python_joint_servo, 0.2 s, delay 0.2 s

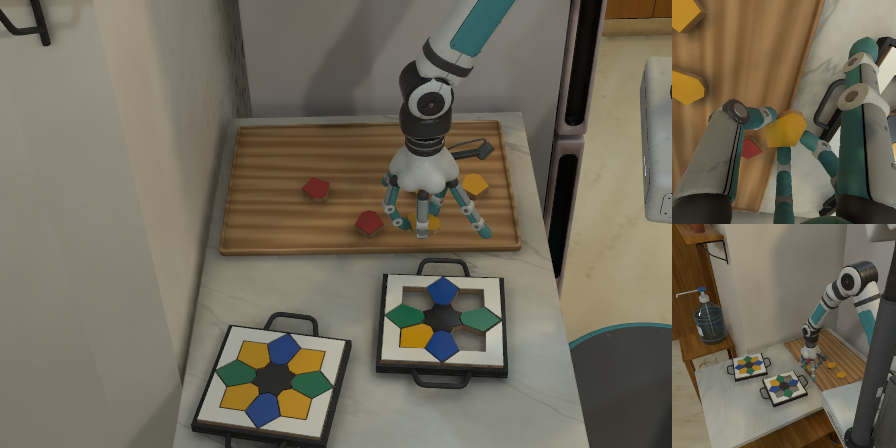R joints -17 30 120 -1 31 -42, 490 132 70, 0 -1 -100, 50 87 0, 39, tips 0 -27 147, 99 -32 140, 16 22 147, -16 23 147, -101 -33 139. Torso joints 675. Base. Camera 347 1320 1138, 17 -72 -67, -98 -20 -4
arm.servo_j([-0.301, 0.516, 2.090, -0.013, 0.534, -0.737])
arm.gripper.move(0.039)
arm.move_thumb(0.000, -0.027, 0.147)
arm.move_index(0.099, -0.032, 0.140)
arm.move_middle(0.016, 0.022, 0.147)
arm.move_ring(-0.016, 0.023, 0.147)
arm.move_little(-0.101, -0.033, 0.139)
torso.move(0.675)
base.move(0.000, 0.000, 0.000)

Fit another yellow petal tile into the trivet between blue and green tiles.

arm.servo_j([-0.491, 0.580, 1.991, 0.000, 0.566, -0.326])
arm.gripper.move(0.024)
arm.move_thumb(0.000, -0.021, 0.144)
arm.move_index(0.104, -0.033, 0.137)
arm.move_middle(0.013, 0.018, 0.145)
arm.move_ring(-0.013, 0.017, 0.145)
arm.move_little(-0.096, -0.031, 0.142)
